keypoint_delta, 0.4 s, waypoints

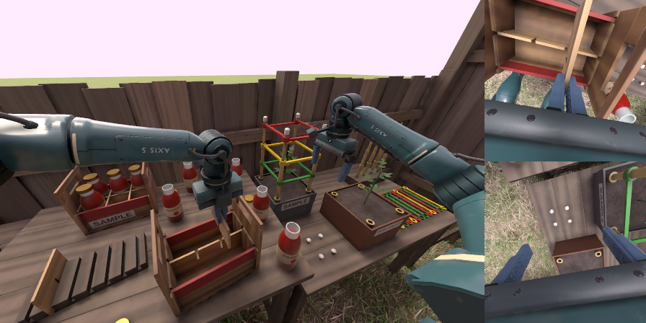R 291 300 468, 0 100 -1, -34 1 94, 110. L -57 350 304, 0 100 0, 88 0 47, 5. Base. Camera 564, 0 50 86, 100 0 0

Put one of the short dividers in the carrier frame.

R500500500 L499578499497499497506499502 B500500500
